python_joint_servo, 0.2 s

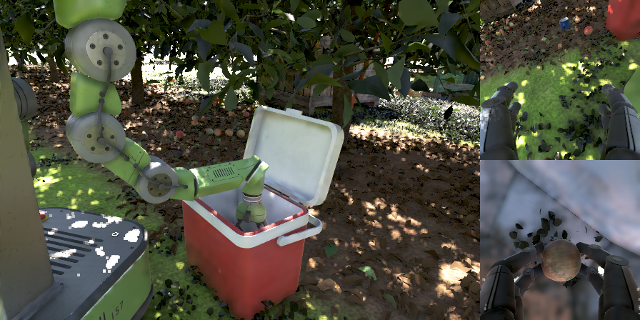R joints 40 -10 40 59 36 -107 86, 386 -443 138, 2 2 -100, -3 -100 -2, 47, tips 19 -31 146, 18 32 146, -18 33 146, -18 -33 146. L joints 87 -46 45 89 107 -142 17, 271 318 250, 72 -39 -58, -63 -72 -30, 126, tips 18 74 147, 18 -74 147, -18 -74 147, -18 74 147. Torso joints 138. Camera -481 -642 741, 91 25 -34, 27 -96 2
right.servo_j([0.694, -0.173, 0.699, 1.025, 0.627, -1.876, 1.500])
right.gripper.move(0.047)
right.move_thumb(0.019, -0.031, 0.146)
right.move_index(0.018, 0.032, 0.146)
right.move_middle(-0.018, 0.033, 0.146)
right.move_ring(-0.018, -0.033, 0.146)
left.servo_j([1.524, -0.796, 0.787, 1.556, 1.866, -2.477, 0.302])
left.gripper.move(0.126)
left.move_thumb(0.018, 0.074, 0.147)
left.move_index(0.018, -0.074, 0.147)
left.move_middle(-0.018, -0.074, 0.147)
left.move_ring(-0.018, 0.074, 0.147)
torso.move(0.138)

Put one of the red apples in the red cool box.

right.servo_j([0.677, -0.080, 0.601, 0.919, 0.565, -1.803, 1.432])
right.gripper.move(0.033)
right.move_thumb(0.018, -0.020, 0.144)
right.move_index(0.018, 0.016, 0.143)
right.move_middle(-0.018, 0.016, 0.143)
right.move_ring(-0.018, -0.016, 0.143)
